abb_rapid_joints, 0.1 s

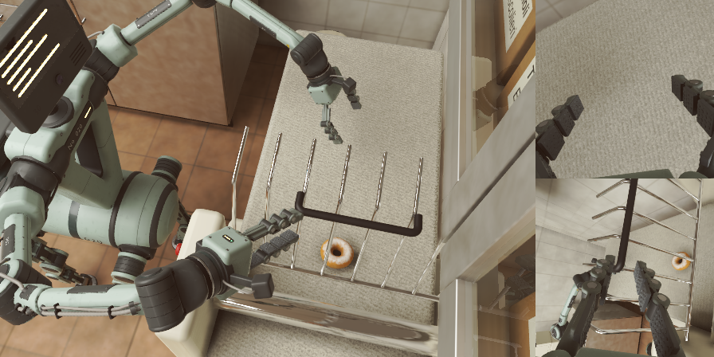R joints -47 136 76 48 147 -76 31, 693 -271 414, 53 72 -45, -3 -52 -86, 30. L joints 122 32 -120 71 -72 56 -160, 775 189 113, 54 -15 -83, -26 -97 0, 116. Torso joints 285. Camera 727 -576 1090, -11 50 -86, 98 22 0
T_ROB_R: MoveAbsJ [-47.2,136.0,75.6,47.8,147.1,-75.8,31.3], vmax, fine, tool0;
T_ROB_R: g_MoveTo 29.7;
T_ROB_L: MoveAbsJ [122.1,32.2,-120.5,71.3,-71.8,55.6,-160.1], vmax, fine, tool0;
T_ROB_L: g_MoveTo 115.9;
Set_torso [285.2];

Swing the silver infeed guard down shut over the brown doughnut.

T_ROB_R: MoveAbsJ [-50.3,138.3,77.0,43.4,148.9,-73.4,28.7], vmax, fine, tool0;
T_ROB_L: MoveAbsJ [122.2,32.2,-120.6,71.4,-71.9,55.7,-159.8], vmax, fine, tool0;
